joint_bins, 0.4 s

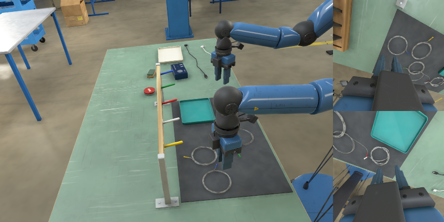R joints -4 39 66 0 -104 -39, 650 -175 1011, 0 0 -100, 68 -73 0, 37. L joints 8 47 49 0 -96 12, 683 302 1002, 0 0 -100, 34 -94 0, 22. Torso joints 787. Camera 755 860 1614, 12 -80 -59, -99 -8 -9

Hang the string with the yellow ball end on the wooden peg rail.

128 128 128 128 128 128 91 128 127 129 128 128 128 60 128
